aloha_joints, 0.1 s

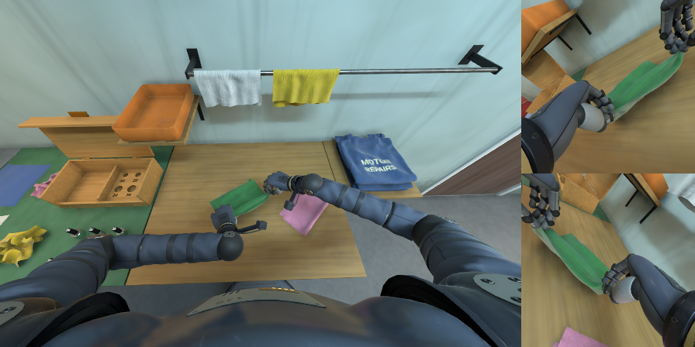R joints 33 40 -66 100 44 -32 7, 485 -64 906, 10 18 -98, 64 74 20, 0, tips 16 45 122, 21 59 126, 5 56 124, -12 53 122, -28 55 109. L joints 32 31 -92 119 -15 -101 108, 377 100 902, 20 3 -98, -92 -35 -20, 0, tips 16 -43 122, 21 -57 125, 4 -57 124, -13 -54 122, -28 -56 109. Torso joints 853. Base. Head -3 54. Camera 122 -4 1554, 58 -3 -81, -5 -100 0
[0.560, 0.549, -1.598, 2.072, -0.267, -1.768, 1.877, 0.00, 0.016, -0.043, 0.122, 0.021, -0.057, 0.125, 0.004, -0.057, 0.124, -0.013, -0.054, 0.122, -0.028, -0.056, 0.109, 0.579, 0.702, -1.152, 1.747, 0.762, -0.566, 0.130, 0.00, 0.016, 0.045, 0.122, 0.021, 0.059, 0.126, 0.005, 0.056, 0.124, -0.012, 0.053, 0.122, -0.028, 0.055, 0.109, 0.853, 0.000, 0.000, 0.000, -0.049, 0.951]

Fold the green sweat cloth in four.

[0.555, 0.546, -1.600, 2.068, -0.272, -1.768, 1.880, 0.00, 0.016, -0.049, 0.119, 0.021, -0.051, 0.122, 0.004, -0.056, 0.123, -0.013, -0.054, 0.122, -0.028, -0.056, 0.109, 0.574, 0.707, -1.153, 1.751, 0.761, -0.567, 0.130, 0.00, 0.016, 0.054, 0.118, 0.021, 0.050, 0.122, 0.004, 0.055, 0.123, -0.012, 0.053, 0.122, -0.028, 0.055, 0.109, 0.853, 0.000, 0.000, 0.000, -0.048, 0.951]
